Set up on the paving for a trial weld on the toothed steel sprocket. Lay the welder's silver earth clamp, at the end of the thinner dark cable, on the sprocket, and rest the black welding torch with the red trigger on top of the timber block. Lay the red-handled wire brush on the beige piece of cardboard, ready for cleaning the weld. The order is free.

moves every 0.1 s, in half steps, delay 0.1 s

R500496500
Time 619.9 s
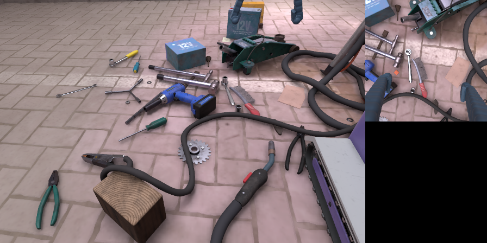C541 R567571475500600500599500488190e583363442

R500502500
R501516498e500520500
R501532498e500536500
R501538498e500542500
R498530499e500534500
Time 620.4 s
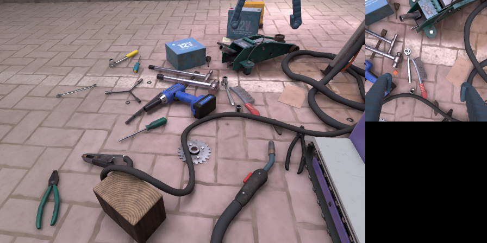C541 R567576475500600500599500488190e583367442

R498516499e500520500
R500502500
hold
hold
hold
R500500500500500500491
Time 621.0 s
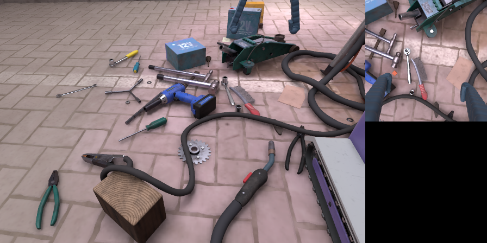C541 R567580475500600500599500488190e583372442

R497518497500494500500
R493542494500488500482
R488566492501484502500
R486582492501480502483
R486590490501478502500
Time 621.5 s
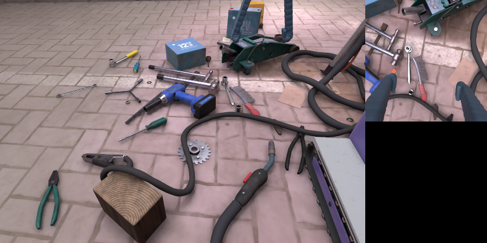C541 R565589474500600499600500496165e582381442

R484592489501476502483
R484592489503476503500
R484594489503476505485
R484590489503478505500
R486584492503480505492
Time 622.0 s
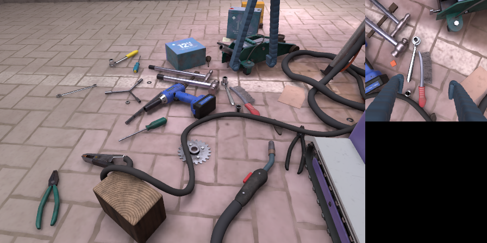C541 R561615471499600498598502519118e579407442

R488566492505484504500
R491546495505488504500
R492520498503494503500
hold
R499496502
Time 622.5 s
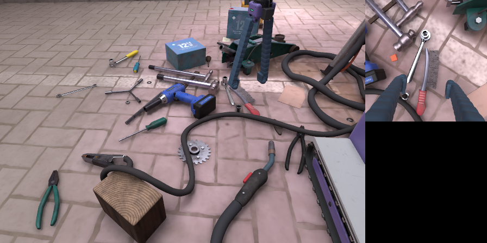C541 R558631469497600498595503532110e578423440

hold
hold
hold
R500494500
R498492499
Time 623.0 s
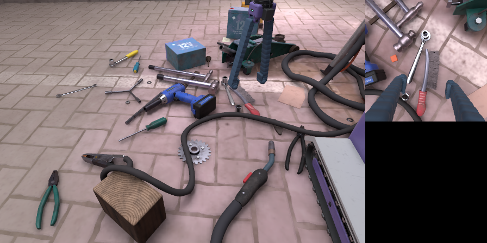C541 R558631470497600499595503531110e579423440

hold
hold
hold
R508514500498500506468
R512528501495498511460
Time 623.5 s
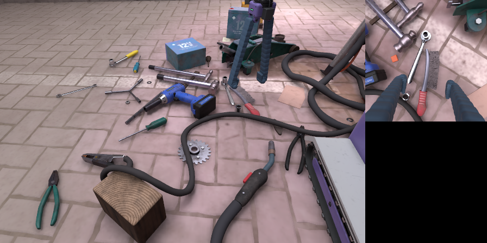C541 R558631470496600499595504532110e578422440

R512536503496498513460
R507534504497500512478
R503532503498500508500
R502532499
R498528499501500502500
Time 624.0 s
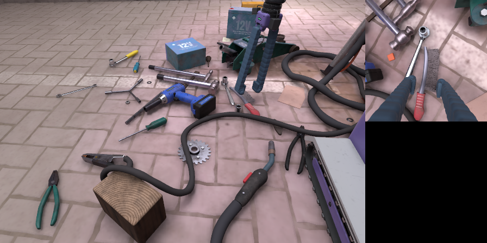C541 R561641470488599495594513532059e588433442

R498526499
R498514501
hold
hold
hold
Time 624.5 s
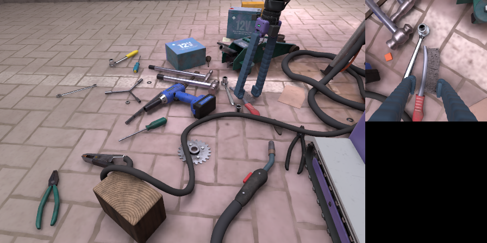C541 R560646470487599495594514532059e589440440

R500498500
R500500500
R500504500
R500506500
R500506500
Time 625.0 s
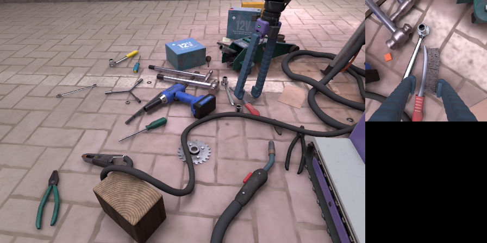C541 R560647470487599495594514532059e590441440

R500506500
R500506500
R500506500
R500506500
R500506500
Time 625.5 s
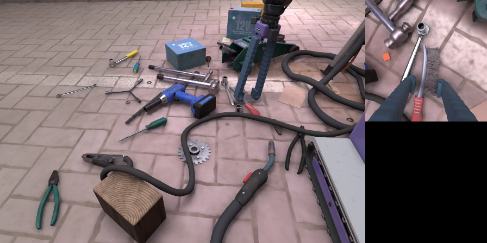C541 R560650470487599495594514532059e590443439

R499506502
R500496500
hold
hold
hold
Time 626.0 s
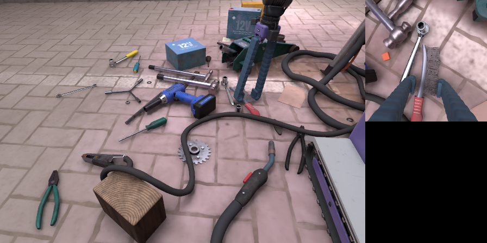C541 R560650470487599495594514532059e590444439

hold
hold
R499500502
R499502502501502498495
R502504501504502493500
R504506501506500487500
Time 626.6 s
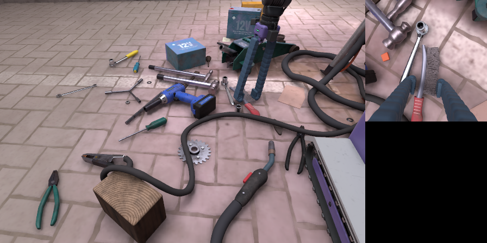C541 R561650470489599496594512531054e590445439

R501506502506500485500
hold
R502502501501500496489
R502502501500500500500
hold
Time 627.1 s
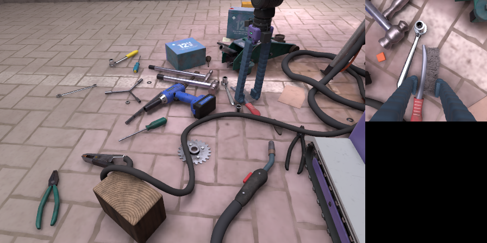C541 R561651470497600499595503531048e583445435

hold
hold
hold
R509488507
R517472513
R522446512500504500500
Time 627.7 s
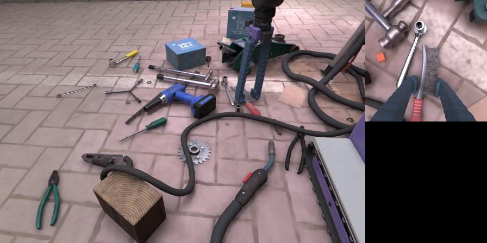C541 R561651471497600499595503531048e583444436

R529430506498506499500
R555432505498514499500
R584452504496520499500
R600474505496524499500
R608486507499526498500
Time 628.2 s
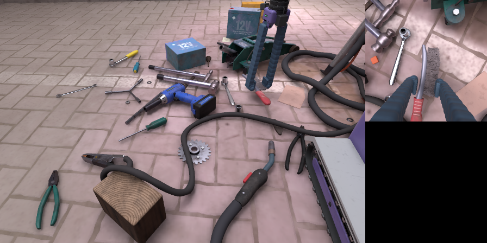C541 R575637473496600500598504521048e591427445

R609496505499526498500
R609502505499526498500
R602512505499526498500
R591520502501522498500
R566524500502516499500
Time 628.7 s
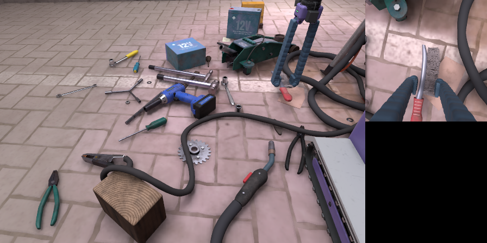C541 R603637476495600499600505496048e614426452

R537526500503510497500
R517530498
R507530498501502498500
R502524501
R500520500
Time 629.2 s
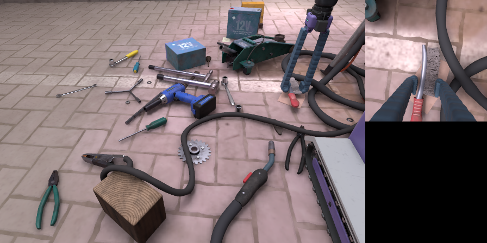C541 R614646476496600500599504488048e622435451

R499516502
R500510500502500501500
R500504500
R499498502502500501518
hold
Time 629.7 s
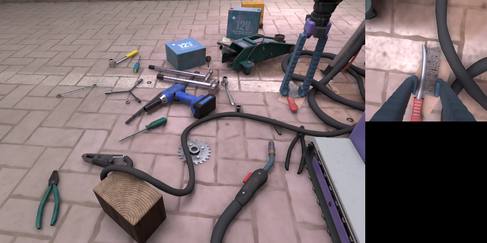C541 R614650476496600501599504488048e622440450

hold
hold
hold
hold
R495472496501498498500
R488444492501498496500
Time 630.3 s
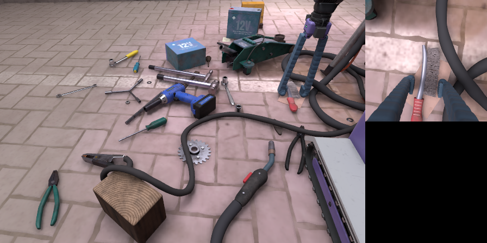C541 R614650477496600501599504488066e623439450

R480416490502496494500
R475406485499494496500
R464400480501492498500
R457408476500490500500
R458436478498490499500
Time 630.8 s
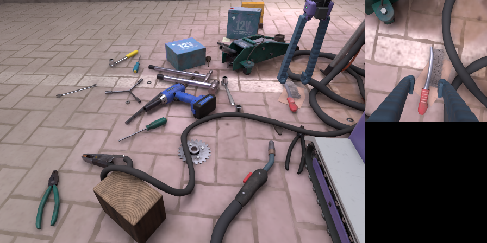C541 R608629473499600504600501493066e613416453

R465460482496492499500
R469472485498494499500
R469472485500494500500
R464472482499492502503
R441472473499488502500
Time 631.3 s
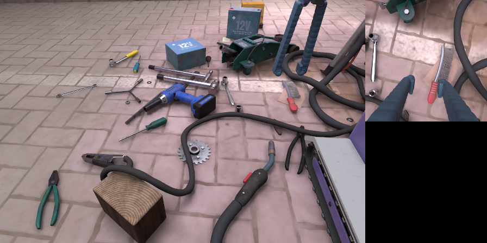C541 R598618468499600505600501500066e603404452

R417474461501482502500
R405482453503480503500
R402490450503478503503
R404496449501478504500
R404498451501478504500
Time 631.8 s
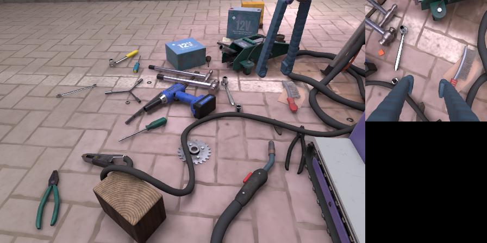C541 R576613457497600507599502516072e583399444

R404498449502480507500
R404498449502480507503
R404496449502478507500
R404498449501478504500
R406498451501480504500
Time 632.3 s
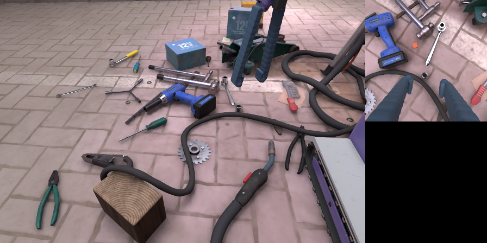C541 R550613444492599508593504536075e561399431

R405498453502480507503
R405496453502478507500
R404496451503478505500
R404496451503480505500
R404498451503480505503
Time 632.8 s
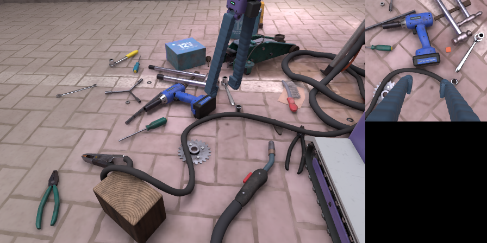C541 R523613430488599509584505554078e542400415

R405498453503478505500
R406496451505478505500
R404496451505478505500
R406498451503480505503
R403498453505480505500
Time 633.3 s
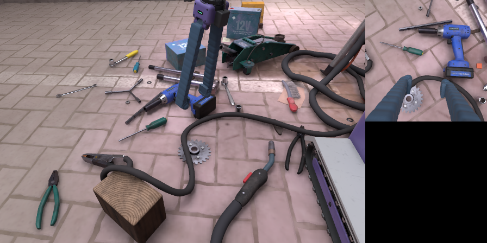C541 R497613416484598510571505570081e527402397

R406496451505478504500
R404496449505478504500
R404498451505480505503
R404500451505480505500
R403498453505478505500
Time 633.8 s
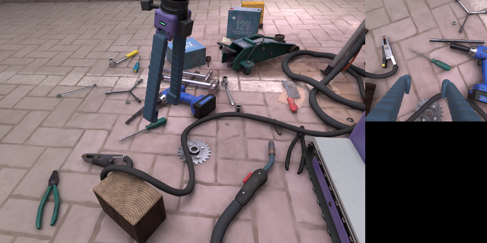C541 R470613403480597510556503583087e516405380

R405502453505478505500
R406510451505478505503
R413520453505480505500
R419526457505480505500
R428542459505480505500
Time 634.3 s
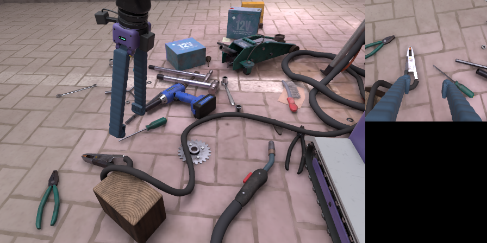C541 R445615390476597509538501592090e511414366

R434558461506480508500
R446562469504482507500
R462552479500486508500
R477534485498492508500
hold
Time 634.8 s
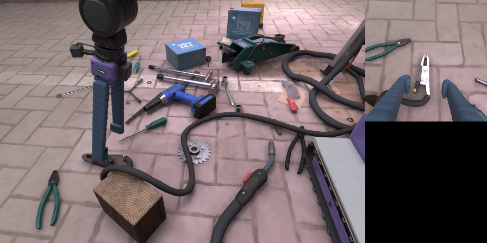C541 R429630382472596508522498597090e512436357

hold
hold
hold
hold
hold
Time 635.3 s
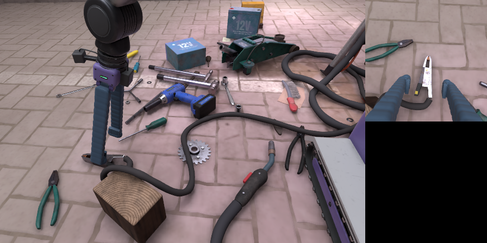C541 R428631381470595507521499598090e513438357

R500500500
hold
hold
hold
R499520498499500502489
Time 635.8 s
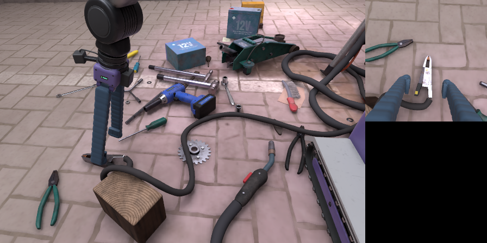C541 R428632381470595507521499598090e513438357

R495542496499502502484
R494550498
R492538500501502504500
R494534500
R496528499
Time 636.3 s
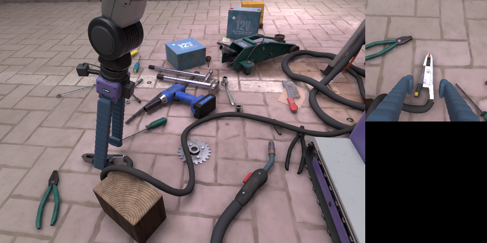C541 R427641381470595507522500597074e517451356

R496526499
R496526501
R496520501
R498512499
R496508501
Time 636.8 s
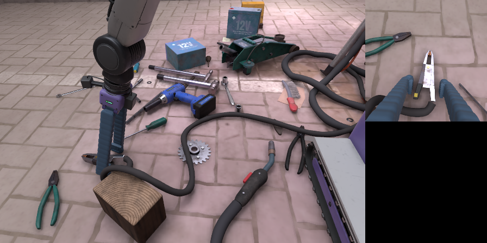C541 R426649381469595507523500597074e522463354

R498508499
R500504500
hold
hold
hold
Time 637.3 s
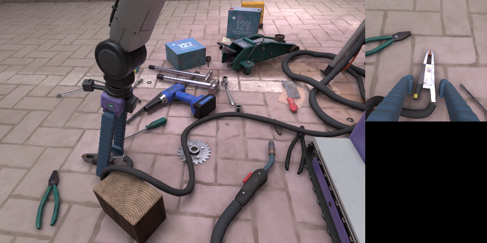C541 R426651381468595507523500597074e523466353

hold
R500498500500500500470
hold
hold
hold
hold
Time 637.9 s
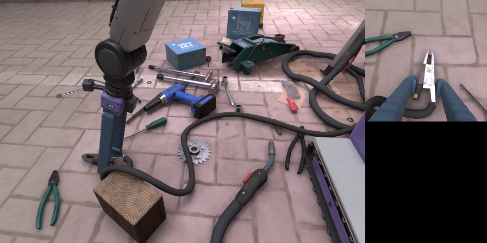C541 R426651381468595507523500597051e523466354

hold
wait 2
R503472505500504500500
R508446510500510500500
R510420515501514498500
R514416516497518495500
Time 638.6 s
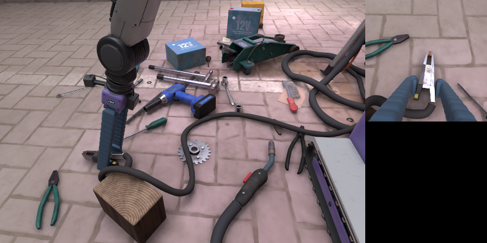C541 R426645382466594509526500597054e519456355

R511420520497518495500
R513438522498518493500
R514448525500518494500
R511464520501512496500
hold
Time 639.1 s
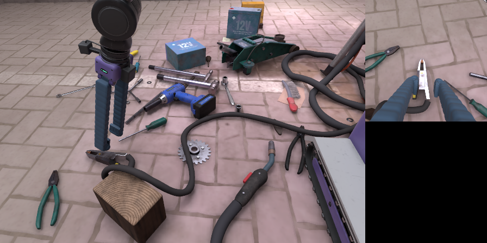C541 R429627388469594513541501591044e511432359

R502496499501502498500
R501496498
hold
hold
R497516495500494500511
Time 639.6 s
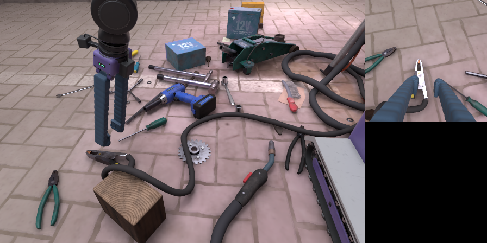C541 R430625389471595514543500590044e511430359

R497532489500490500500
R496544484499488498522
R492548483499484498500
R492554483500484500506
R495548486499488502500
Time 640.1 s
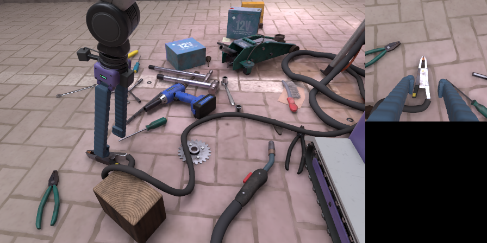C541 R429634386472595511535500594068e514442357

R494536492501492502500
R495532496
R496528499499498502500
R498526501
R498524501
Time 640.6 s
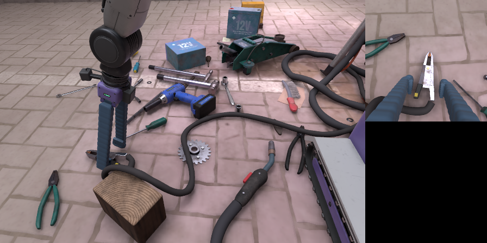C541 R428645384472596509529500596074e519457355

R498518499
R496510501
R498510499501500502500
R498506501
hold
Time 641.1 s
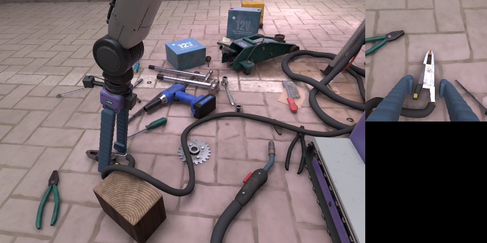C541 R427650384471595509528500596074e524466354

hold
hold
hold
R500498500500500500470
hold
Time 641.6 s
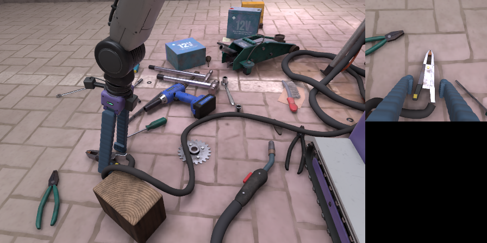C541 R427651384470595509528500596074e524467354

hold
hold
hold
hold
R503480503500504500500
R507456506500508500500
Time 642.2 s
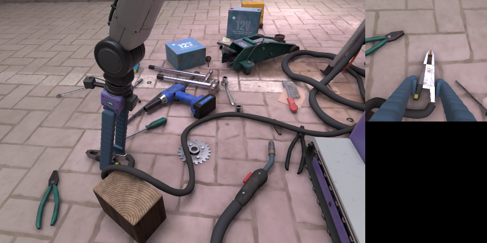C541 R427651384470595509528500596051e524467354

R505430512501510498500
R509416513499512496500
R512412518497516495500
R514414525497520495500
R514422531499522496500
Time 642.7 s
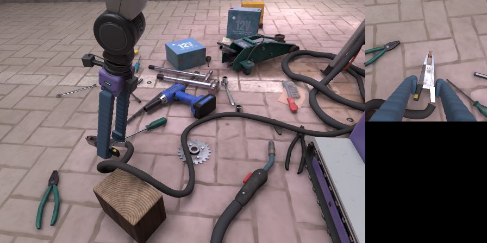C541 R429634387470594512538501592051e514441358

R518428534499524496500
R520434539499528496500
R525434544499532496500
R528440549501534496500
R527446551501534498500
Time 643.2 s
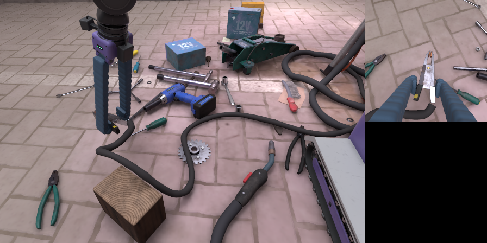C541 R434616397475595517559501581051e510420362

R527452553501534498500
R529460552501534498500
R529462552501536498500
R530466550501536498500
R530470548500534500500
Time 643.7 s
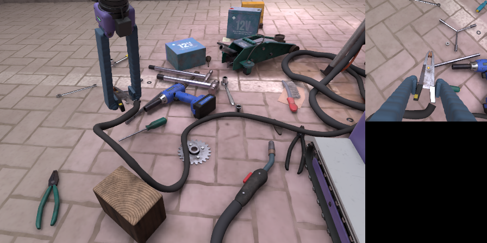C541 R442605411483595524582500558051e510410366

R530474548500534500500
R533478544500534500500
R536480543500534500500
R538482542500534500500
R539486538500534500500
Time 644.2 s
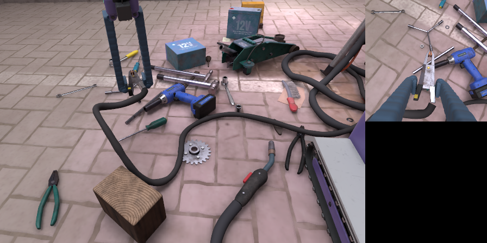C541 R451600424491595529596500529051e512406372

R540492536502534501500
R540496534502534499500
R538498529500530500500
R529496523500522500500
R519496514502514501500
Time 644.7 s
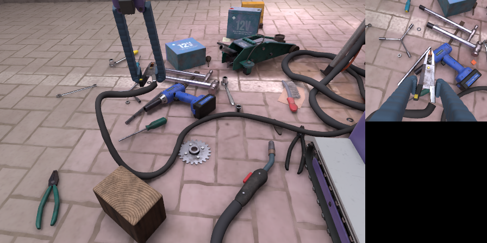C541 R462599433501595531600500498051e514407376

hold
hold
hold
R500496500498500501500
R503498497498502501500
